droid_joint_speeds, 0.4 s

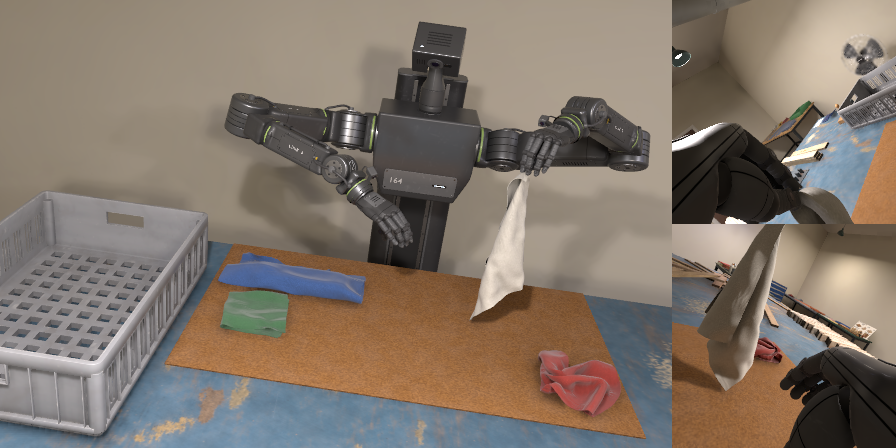R joints 110 56 -113 126 81 -21 37, 456 -49 156, 1 44 -90, 68 65 33, 65, tips 12 0 105, 18 78 105, 3 78 105, -11 79 102, -23 78 91. L joints 126 71 -93 115 104 -46 11, 496 193 369, 39 -32 -86, -66 55 -51, 0, tips 12 -36 105, 16 -47 105, 3 -47 106, -11 -40 102, -23 -41 92. Torso joints 620. Base. Camera 1856 -92 807, -91 -6 -41, -11 99 10

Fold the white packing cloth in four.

[-0.31, 0.04, 0.27, 0.12, -0.74, -0.14, 1.11, 0.19, 0.000, 0.000, 0.000, 0.000, 0.000, 0.000, 0.000, 0.000, 0.000, 0.000, 0.000, 0.000, 0.000, 0.000, 0.000, 0.03, -0.07, -0.05, 0.06, -0.36, 0.02, 0.42, 1.00, 0.000, 0.000, 0.000, 0.000, 0.000, 0.000, 0.000, 0.000, 0.000, 0.000, 0.000, 0.000, 0.000, 0.000, 0.000, 0.000, 0.000, 0.000, 0.000]
